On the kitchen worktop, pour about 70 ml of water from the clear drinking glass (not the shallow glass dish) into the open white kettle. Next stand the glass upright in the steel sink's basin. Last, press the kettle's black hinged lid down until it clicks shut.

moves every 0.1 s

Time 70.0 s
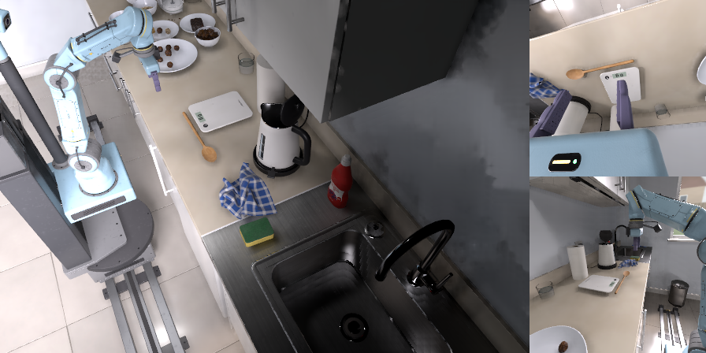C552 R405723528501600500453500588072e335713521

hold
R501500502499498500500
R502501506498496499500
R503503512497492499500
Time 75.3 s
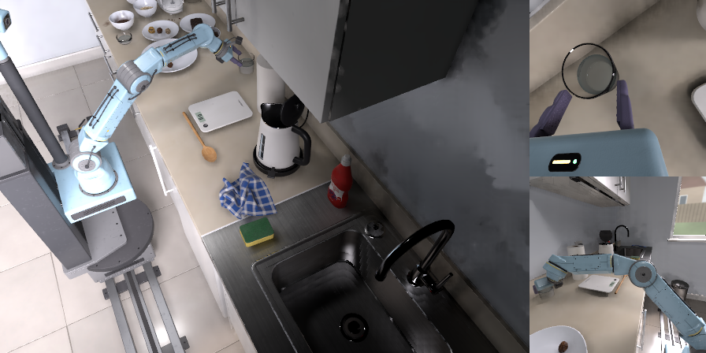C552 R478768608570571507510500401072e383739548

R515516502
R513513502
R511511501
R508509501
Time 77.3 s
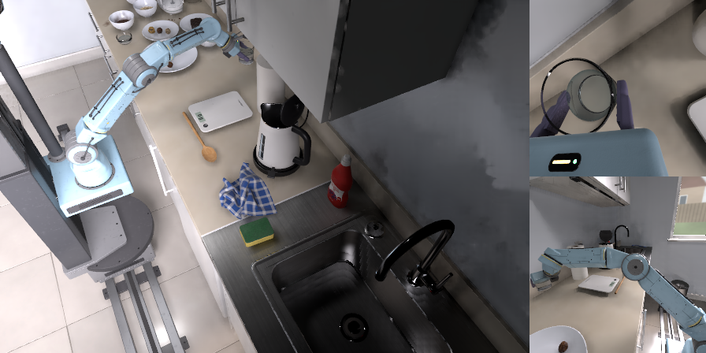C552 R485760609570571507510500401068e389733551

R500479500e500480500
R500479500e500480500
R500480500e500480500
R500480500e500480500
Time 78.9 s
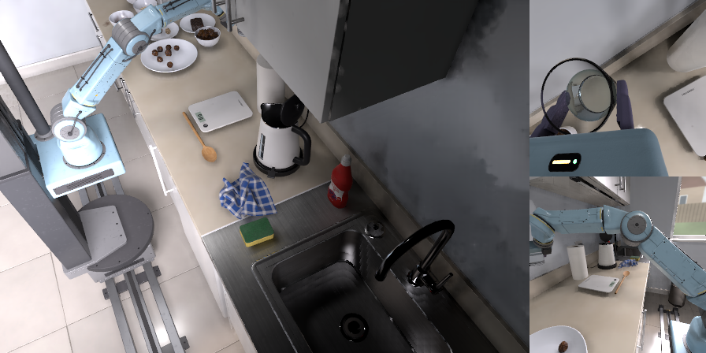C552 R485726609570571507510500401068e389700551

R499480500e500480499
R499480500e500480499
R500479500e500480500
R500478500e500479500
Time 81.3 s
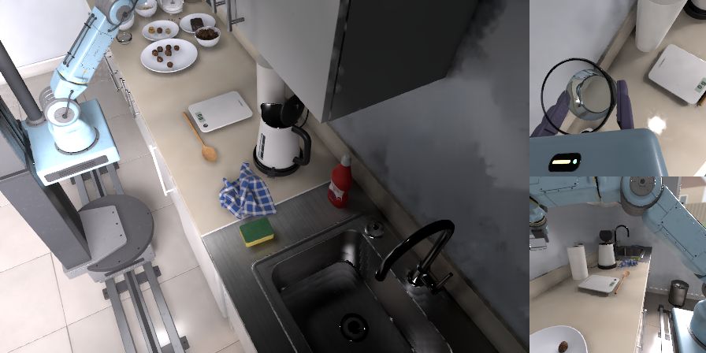C552 R471709604566571474463500407068e380676559

R482500495500519500500
R482500495500519500500
R483500495500518500500
R484499495499518500500
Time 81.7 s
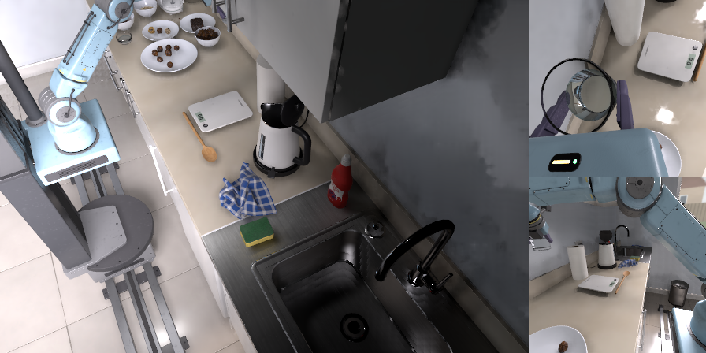C552 R464709602556571458440500420068e378677565

R484500495499518500500
R483500497500518500500
R485499497500516500500
R488500498500514500500
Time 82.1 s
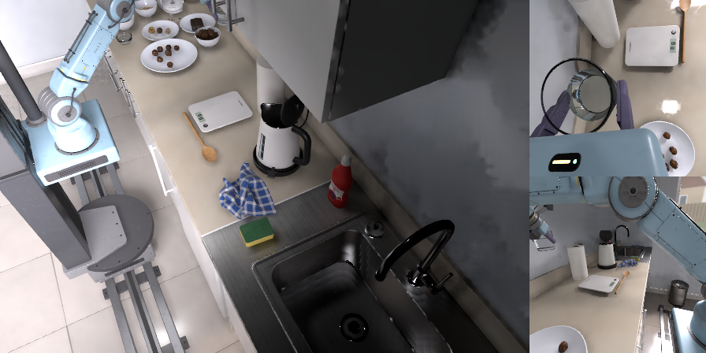C552 R457709600544571445422500438068e377681571

R492500498500510500500
R495500498500506500500
hold
hold
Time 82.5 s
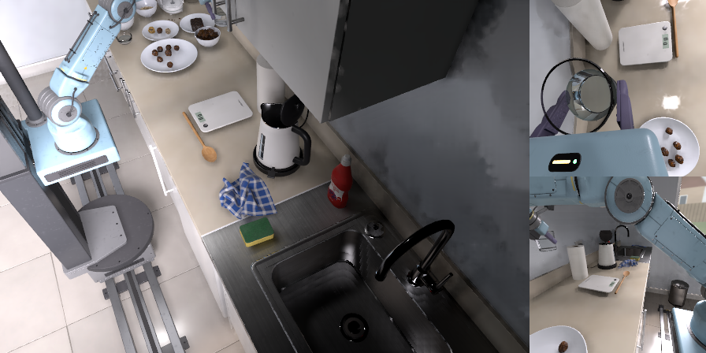C552 R455709600539571442417500444068e377683574

hold
R500499500500500499500 B500498500
B500494501
B500487503
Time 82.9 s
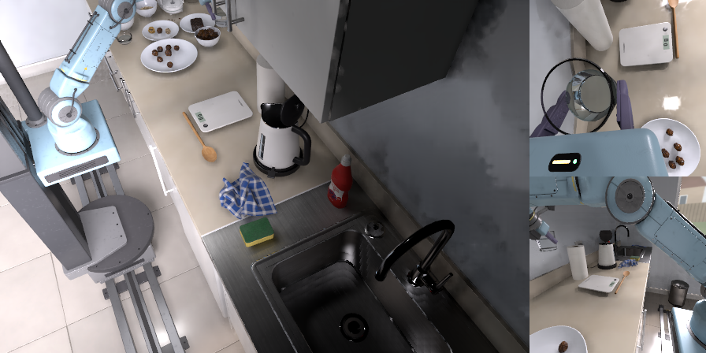C552 R456709599540571442417500444068e377683573

B500479505
B500472506
R500499499 B500466507
B500459508
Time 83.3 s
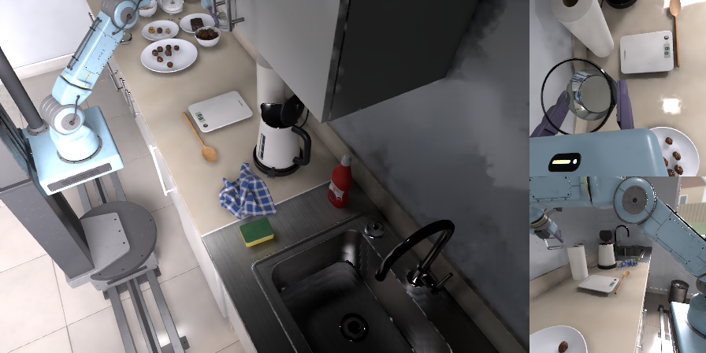C552 R460709590541571442418500442068e381683564

B499453509
B499449511
B499445512
B497441512
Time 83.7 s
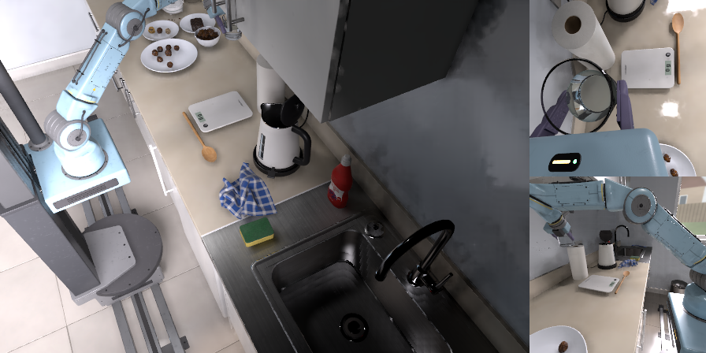C552 R468710575543571444420500440068e390683547

B497436513
B497434514
R501500501 B495433514
B495431514
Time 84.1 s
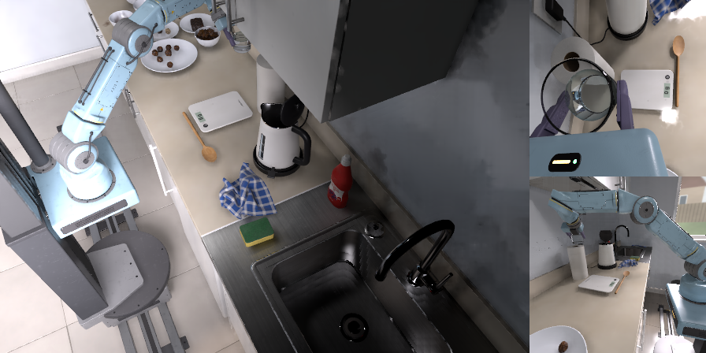C552 R477709555545571446423500436068e400683524

B494429515
B493430515
B493433514
B492434514
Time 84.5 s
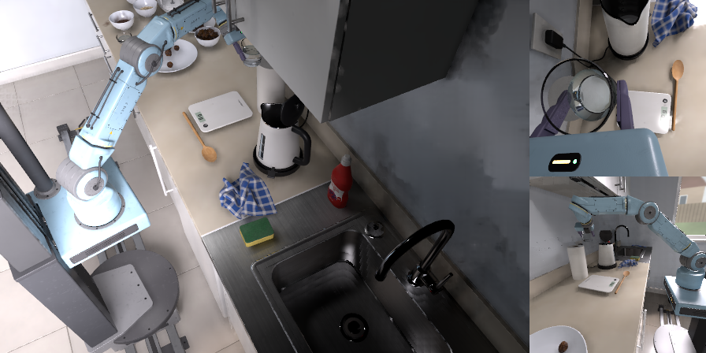C552 R487709534547571448426500433068e412683500

B491436513
B491438513
B491443512
B491447511
